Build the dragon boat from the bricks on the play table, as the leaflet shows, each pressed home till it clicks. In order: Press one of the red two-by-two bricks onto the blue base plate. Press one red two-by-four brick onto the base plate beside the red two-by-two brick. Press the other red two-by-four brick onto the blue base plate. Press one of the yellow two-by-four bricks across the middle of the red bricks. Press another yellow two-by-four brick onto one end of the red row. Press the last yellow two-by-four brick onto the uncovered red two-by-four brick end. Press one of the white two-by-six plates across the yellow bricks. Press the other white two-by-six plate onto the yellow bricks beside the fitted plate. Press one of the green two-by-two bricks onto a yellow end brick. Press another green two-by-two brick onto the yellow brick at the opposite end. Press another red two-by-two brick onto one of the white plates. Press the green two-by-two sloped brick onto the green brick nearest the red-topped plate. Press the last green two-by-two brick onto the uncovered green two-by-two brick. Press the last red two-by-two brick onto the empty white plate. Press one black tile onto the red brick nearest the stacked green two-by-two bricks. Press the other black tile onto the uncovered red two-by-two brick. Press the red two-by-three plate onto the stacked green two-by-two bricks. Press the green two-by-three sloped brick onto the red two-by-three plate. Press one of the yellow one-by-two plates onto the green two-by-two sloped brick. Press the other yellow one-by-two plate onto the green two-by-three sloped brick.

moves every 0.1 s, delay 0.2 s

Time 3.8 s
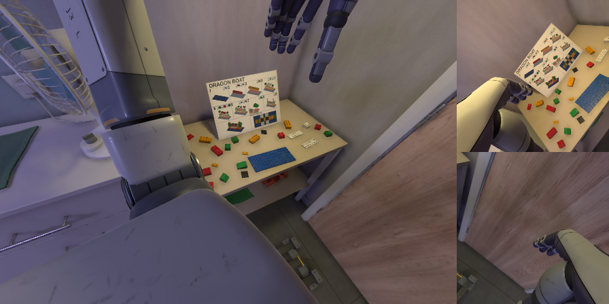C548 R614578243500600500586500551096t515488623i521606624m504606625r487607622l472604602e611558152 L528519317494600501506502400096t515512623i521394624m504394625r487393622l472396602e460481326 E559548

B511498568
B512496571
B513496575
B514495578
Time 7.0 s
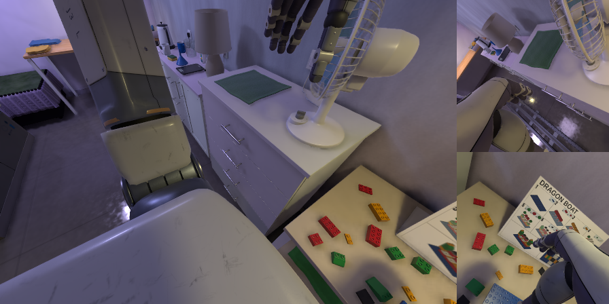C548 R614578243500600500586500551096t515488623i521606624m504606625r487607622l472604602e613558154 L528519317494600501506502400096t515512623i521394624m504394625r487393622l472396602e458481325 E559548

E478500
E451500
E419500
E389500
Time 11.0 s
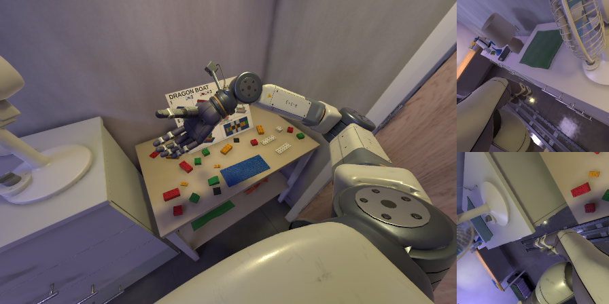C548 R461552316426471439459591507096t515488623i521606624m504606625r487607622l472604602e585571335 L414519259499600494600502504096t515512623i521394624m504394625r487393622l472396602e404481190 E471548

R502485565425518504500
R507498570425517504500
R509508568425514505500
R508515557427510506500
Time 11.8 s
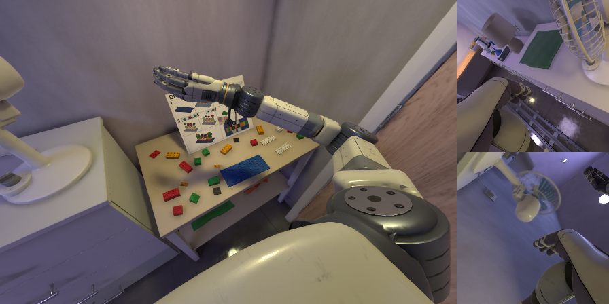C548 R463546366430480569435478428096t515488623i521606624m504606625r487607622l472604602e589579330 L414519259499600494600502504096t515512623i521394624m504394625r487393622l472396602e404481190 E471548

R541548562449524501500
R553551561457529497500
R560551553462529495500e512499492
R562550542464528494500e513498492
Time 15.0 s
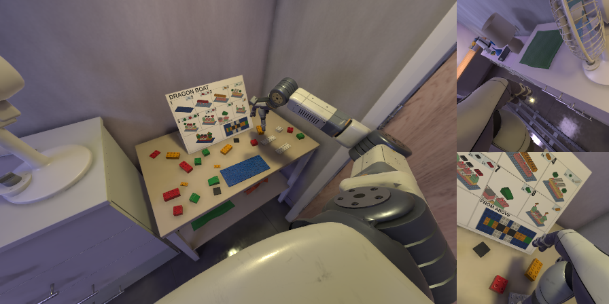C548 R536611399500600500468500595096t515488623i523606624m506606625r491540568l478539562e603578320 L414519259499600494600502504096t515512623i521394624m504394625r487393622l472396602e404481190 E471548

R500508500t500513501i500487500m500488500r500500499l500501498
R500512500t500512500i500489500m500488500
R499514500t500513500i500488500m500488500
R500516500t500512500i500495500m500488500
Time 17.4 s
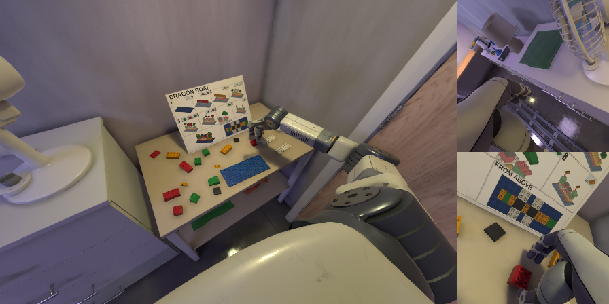C548 R535639399500600500467500594046t515516624i524577625m507577625r490540566l478539559e601587317 L414519259499600494600502504096t515512623i521394624m504394625r487393622l472396602e404481190 E471548

Rt500504500i500495500m500495500
R500502500t500504500i500495500m500495500
Rt500504500i500495500m500495500
Rt500505500i500495500m500495500
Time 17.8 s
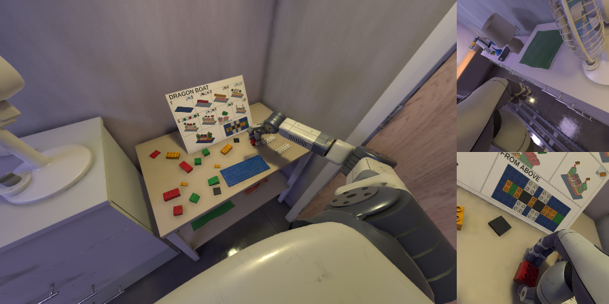C548 R535643399500600500466500594034t515521625i524571625m506570625r490540566l478539559e601589316 L414519259499600494600502504096t515512623i521394624m504394625r487393622l472396602e404481190 E471548

Rt500502500i500494500m500494500
Rt500505499i500498499m500498499r500500499
Rt501516496i499494498m499494497r500500497l501501498
Rt502526492i498491496m499491495
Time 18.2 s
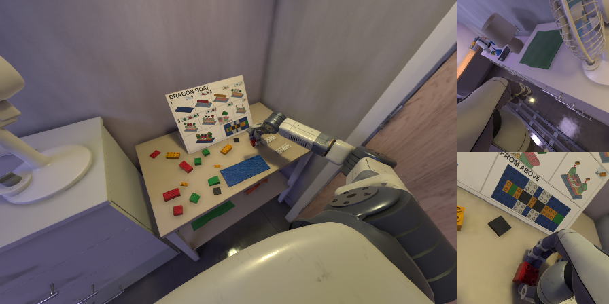C548 R535643399500600500467500594029t515522625i524566626m507566626r490540566l478539559e601589316 L414519259499600494600502504096t515512623i521394624m504394625r487393622l472396602e404481190 E471548

Rt502527491i498488496m499488495r500500497l501501497
Ri498487496m500487495r500500497
Rt502525492r500500497l500500498
R499497498r500500497l500500498
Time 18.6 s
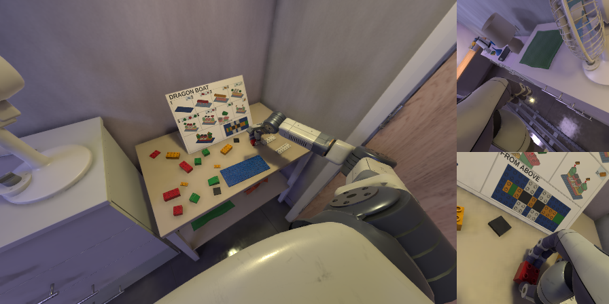C548 R535643399500600500467500594026t515526624i523567625m506566625r490540563l479540557e601589316 L414519259499600494600502504096t515512623i521394624m504394625r487393622l472396602e404481190 E471548

R497492494500499500500r500500497l500500498
R494489483500498500500
R490491468500497500500r500501497l500501498
R486494457500496500500
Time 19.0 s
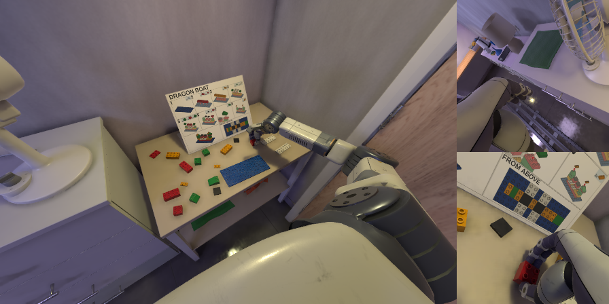C548 R534641398500600500466500594026t515525624i523566625m507566625r491540560l479540554e601588316 L414519259499600494600502504096t515512623i521394624m504394625r487393622l472396602e404481190 E471548

R483495451499496500500
R482495450499496500500r499501499l500501498
R482496449499496500500
R483497452500496500500
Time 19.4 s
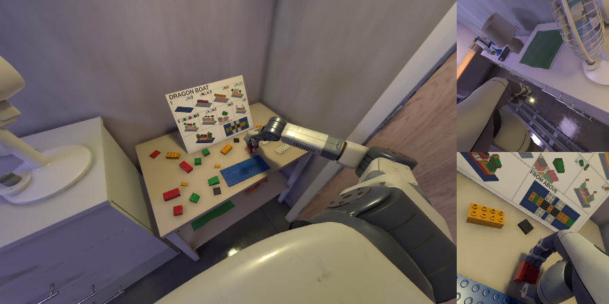C548 R529639380500600500461500592026t515525624i523566625m507566625r491541557l479541552e607584312 L414519259499600494600502504096t515512623i521394624m504394625r487393622l472396602e404481190 E471548

R485498456500496500500r500501499
R487500463499497500500
R490502472499497500500
R494503483
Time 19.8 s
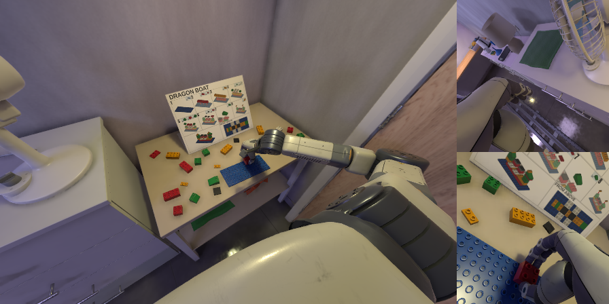C548 R522637361500600501456499590026t515525624i523566625m507566625r490542556l478542551e611583309 L414519259499600494600502504096t515512623i521394624m504394625r487393622l472396602e404481190 E471548

hold
hold
hold
R499505500
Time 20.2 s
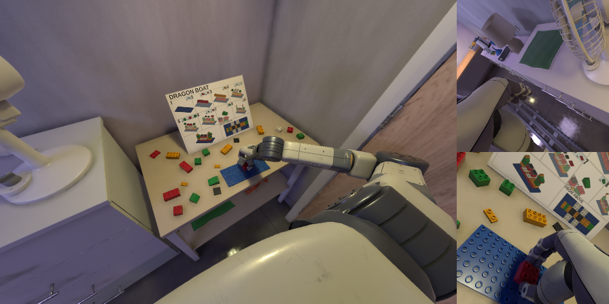C548 R520638355500600500454500589026t515525624i523566625m507566625r490542556l478542551e611584308 L414519259499600494600502504096t515512623i521394624m504394625r487393622l472396602e404481190 E471548

R499509499
R499509499
R500505500
R501502499
hold
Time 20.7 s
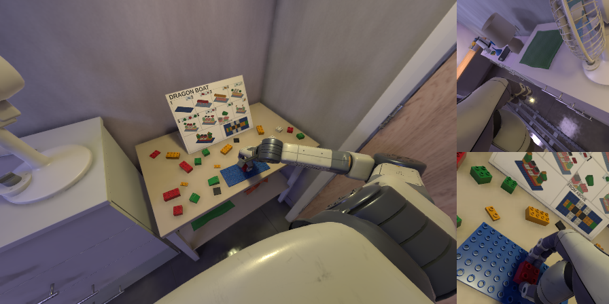C548 R520641355500600500454500589026t515525624i523566625m507566625r490542556l478542551e610585307 L414519259499600494600502504096t515512623i521394624m504394625r487393622l472396602e404481190 E471548

R501502500
R501502502
R500502502
R499502502500500500500
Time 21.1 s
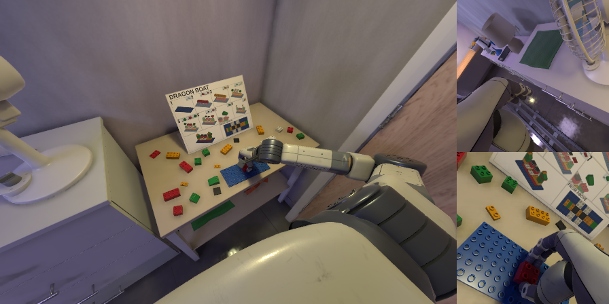C548 R520641355500600500454500589026t515525624i523566625m507566625r490542556l478542551e611585307 L414519259499600494600502504096t515512623i521394624m504394625r487393622l472396602e404481190 E471548

R498501500
R499501499
R500501498
R501502498
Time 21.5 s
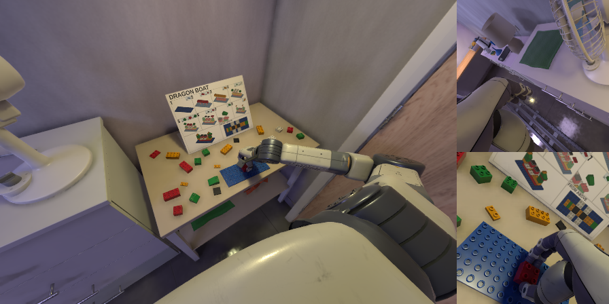C548 R519641355500600500454500589026t515525624i523566625m507566625r490542556l478542551e610586307 L414519259499600494600502504096t515512623i521394624m504394625r487393622l472396602e404481190 E471548

R501502499
R501503500
R501505500
R501508500
R502511499
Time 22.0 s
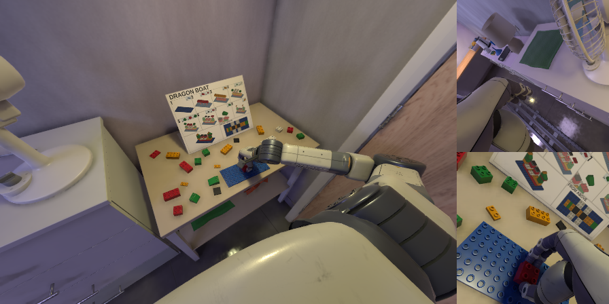C548 R520641355500600500454500589026t515525624i523566625m507566625r490542556l478542551e610585307 L414519259499600494600502504096t515512623i521394624m504394625r487393622l472396602e404481190 E471548

R502512499
R502511499
R502510499
R502507499
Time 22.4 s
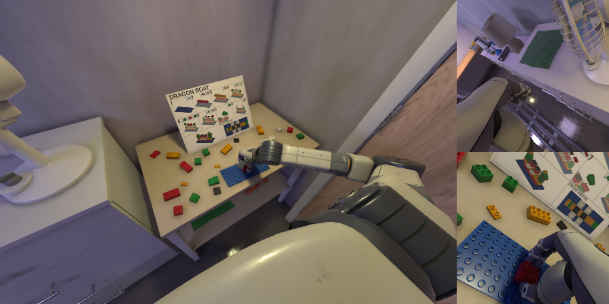C548 R520642355500600501454499589026t515525624i523566625m507566625r490542556l478542551e611586307 L414519259499600494600502504096t515512623i521394624m504394625r487393622l472396602e404481190 E471548

R501505500
R501504500
hold
hold
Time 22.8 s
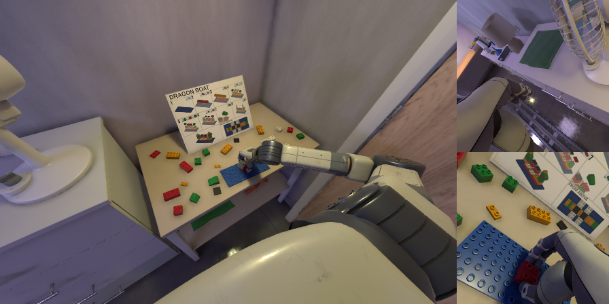C548 R520642355500600500454499589026t515525624i523566625m507566625r490542556l478542551e610586307 L414519259499600494600502504096t515512623i521394624m504394625r487393622l472396602e404481190 E471548

R501504499t501513497i499494499m499494498
R501502499t500501500i500499500m500499500
Rt500498500i500502500m500502500
R501501500t500496500i500504500m500504500
R501500500t500490500i500511500m500511500r500499502l500499501
R500497500t500489500i500512500m500512500r500497503l501497503
R497491498t500493500i500508500m500508500r500499506l500499504
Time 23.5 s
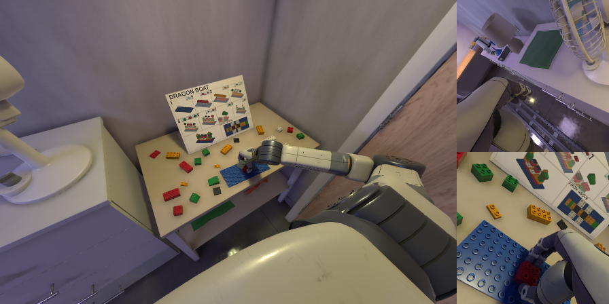C548 R520642355500600500454500589031t515523624i523569625m507569625r490542556l478542551e610586307 L414519259499600494600502504096t515512623i521394624m504394625r487393622l472396602e404481190 E471548

R491486496t500498500r500499504l500499503
R476488491r500500503l500499506
R461494485r500500502
R450497480r500500502e455546511
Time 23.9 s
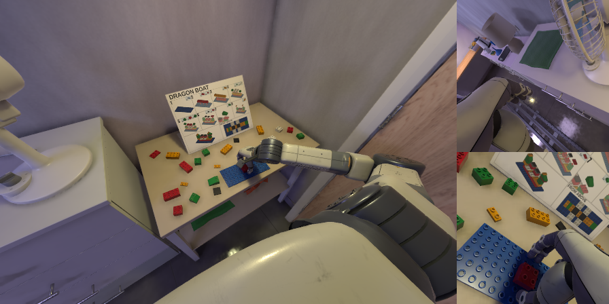C548 R518639354500600500454500589051t515513624i523579625m507580625r490540561l478540554e610586308 L414519259499600494600502504096t515512623i521394624m504394625r487393622l472396602e404481190 E471548

R446497478500501500500r500500502e448543512
R446497478r500500502
R446497478500501500500r500500502
R446498478
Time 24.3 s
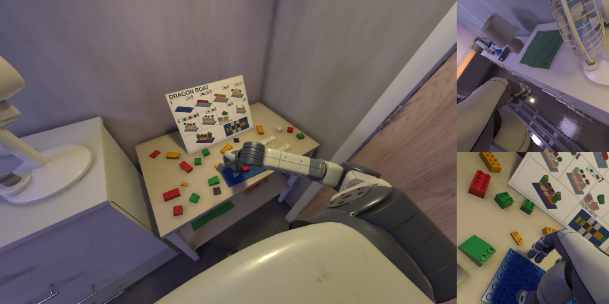C548 R501637347500600500455500589051t515514624i523579625m507580625r490540564l478539559e594602312 L414519259499600494600502504096t515512623i521394624m504394625r487393622l472396602e404481190 E471548

R445498478500501500500
R446498478
R446498478e440513501
R446499478500501500500e441508499
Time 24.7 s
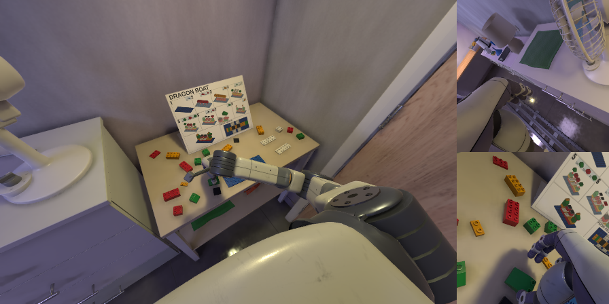C548 R479636338500600500456500590051t515514624i523579625m507580625r490540565l478539559e569615314 L414519259499600494600502504096t515512623i521394624m504394625r487393622l472396602e404481190 E471548

R447499479e444506496
R451500480e448503493
R456500482e455501493
R465502485e466499493
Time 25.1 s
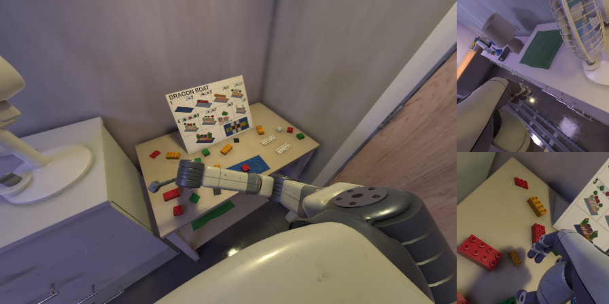C548 R457636329500600500457500590051t515514624i523579625m507580625r490540566l478539559e544619313 L414519259499600494600502504096t515512623i521394624m504394625r487393622l472396602e404481190 E471548

R476503490
R487503495
R496501498500501501500
R500500500
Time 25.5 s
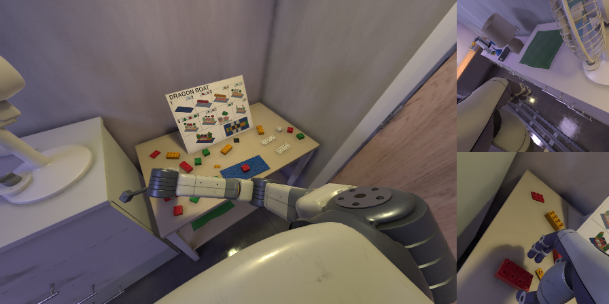C548 R442636323501600500457500590051t515514624i523579625m507580625r490540566l478539559e530619311 L414519259499600494600502504096t515512623i521394624m504394625r487393622l472396602e404481190 E471548

hold
hold
R501510500t500505500i500495500m500495500
R501518500
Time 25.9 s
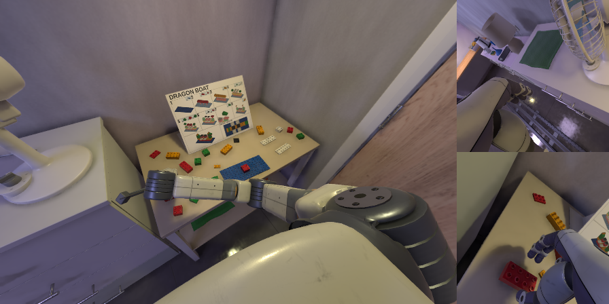C548 R441637322500600500458500591051t515514624i523579625m507580625r490540566l478539559e529619310 L414519259499600494600502504096t515512623i521394624m504394625r487393622l472396602e404481190 E471548

R501519500t500505500i500495500m500495500
R500512500t500504500i500495500m500495500
R500507500t500504500i500495500m500495500
Rt500504500i500495500m500495500
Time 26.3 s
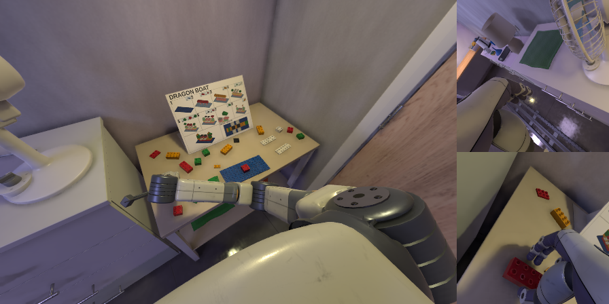C548 R441642322500600500458500591041t515519624i523574625m507574625r490540566l478539559e530621309 L414519259499600494600502504096t515512623i521394624m504394625r487393622l472396602e404481190 E471548

Rt500504500i500495500m500495500
Rt500504500i500495500m500495500
Rt500504500i500495500m500495500
Rt500501500i500499500m500499500
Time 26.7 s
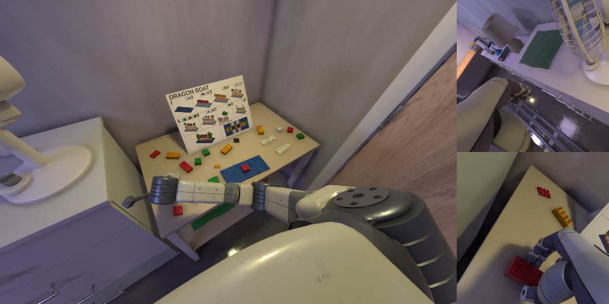C548 R441644322500600500458500591030t515523624i523568625m507568625r490540566l478539559e531621308 L414519259499600494600502504096t515512623i521394624m504394625r487393622l472396602e404481190 E471548

Rt501511497i500496498m500496498r500501499l501501499
Rt502521494i499492497m499492496r500500497l501501497
Rt502527491i499488496m499489495
Rt502525493r500500497
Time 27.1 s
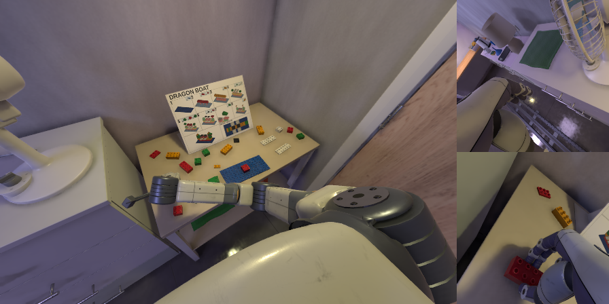C548 R441644322500600500458500591028t515524624i524567625m507567625r490540565l479539559e531621308 L414519259499600494600502504096t515512623i521394624m504394625r487393622l472396602e404481190 E471548

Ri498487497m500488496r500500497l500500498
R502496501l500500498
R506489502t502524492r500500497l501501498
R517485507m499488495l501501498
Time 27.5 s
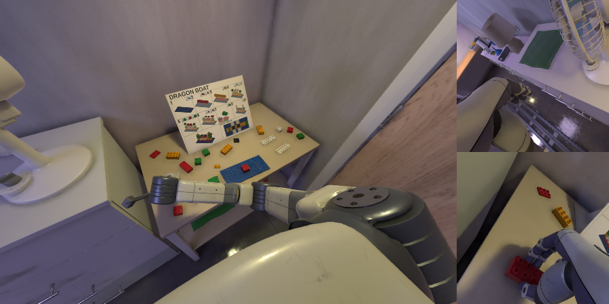C548 R441644322500600500458500591026t515525624i524566625m507567625r490540561l479540556e531621308 L414519259499600494600502504096t515512623i521394624m504394625r487393622l472396602e404481190 E471548

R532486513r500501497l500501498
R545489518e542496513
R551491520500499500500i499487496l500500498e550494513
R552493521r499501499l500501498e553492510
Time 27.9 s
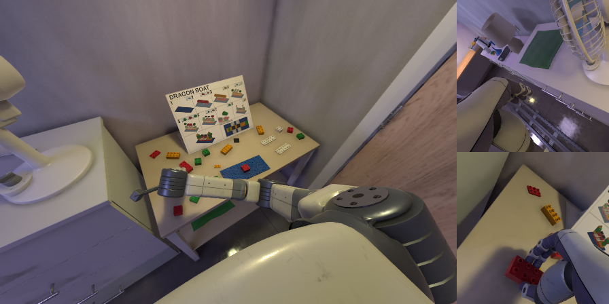C548 R450638326499600500458500591026t515525624i523566625m506566625r490541558l479541553e536621310 L414519259499600494600502504096t515512623i521394624m504394625r487393622l472396602e404481190 E471548

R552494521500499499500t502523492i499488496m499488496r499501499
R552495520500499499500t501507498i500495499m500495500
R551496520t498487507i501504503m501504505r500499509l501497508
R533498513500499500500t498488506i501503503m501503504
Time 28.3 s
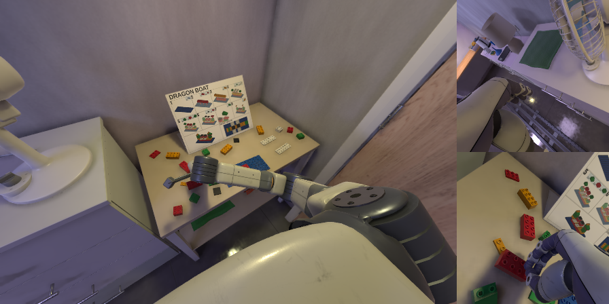C548 R471635334500600500457500590000t517546618i522556622m506554621r490542557l478542551e557617314 L414519259499600494600502504096t515512623i521394624m504394625r487393622l472396602e404481190 E471548

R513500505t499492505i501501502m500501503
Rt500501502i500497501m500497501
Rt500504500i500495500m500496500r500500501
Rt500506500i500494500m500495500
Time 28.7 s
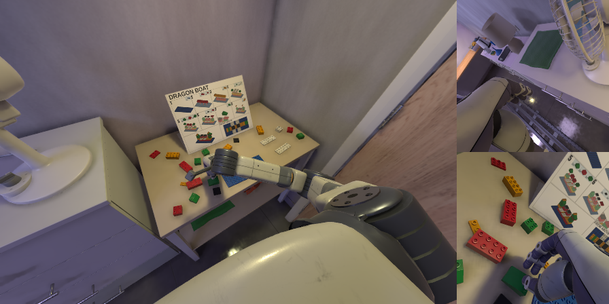C548 R482635339500600500456500590006t515536624i524558625m506556625r490540565l479539559e573613314 L414519259499600494600502504096t515512623i521394624m504394625r487393622l472396602e404481190 E471548

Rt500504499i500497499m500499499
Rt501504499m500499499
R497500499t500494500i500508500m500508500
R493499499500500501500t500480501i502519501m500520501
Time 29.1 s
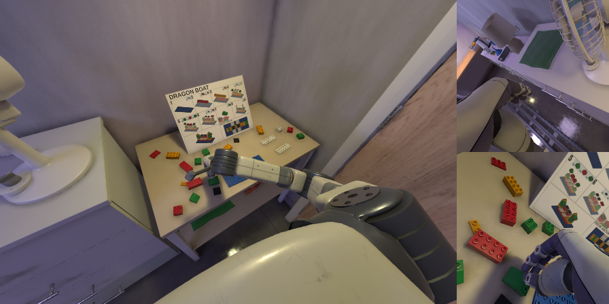C548 R482635339500600500456500590000t515541624i524552625m506552625r490540566l479539559e573613314 L414519259499600494600502504096t515512623i521394624m504394625r487393622l472396602e404481190 E471548

R490499498500499502500t500474501i500520501m500520501
R488499497t500479500i500519500m500519500
R487499497500499502500
R486499497
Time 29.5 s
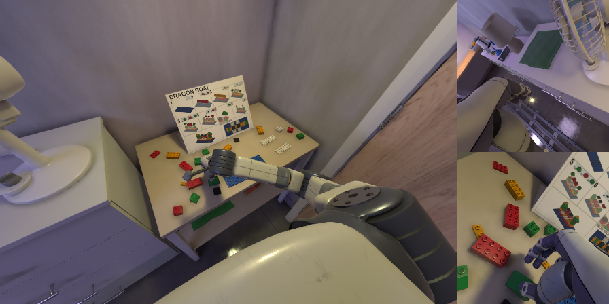C548 R480634338498600500455499589035t515522625i524571626m506571626r490540566l479539559e571614314 L414519259499600494600502504096t515512623i521394624m504394625r487393622l472396602e404481190 E471548

R485499497500499502500
R485499497500499502500
R485500497500499502500
R486500497500499502500
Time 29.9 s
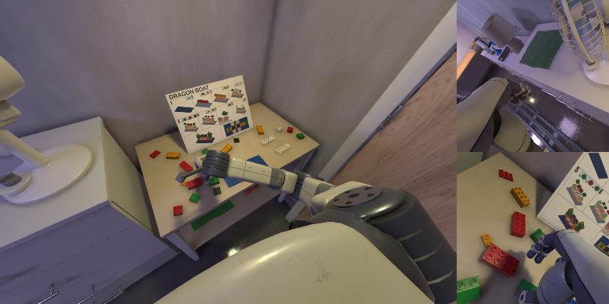C548 R474634337496600500454498589050t515515624i524579626m506579625r490540566l479539559e566616314 L414519259499600494600502504096t515512623i521394624m504394625r487393622l472396602e404481190 E471548

R486500497500499502500
R486501497500500502500
R487502498500500502500
R489503498501499502500
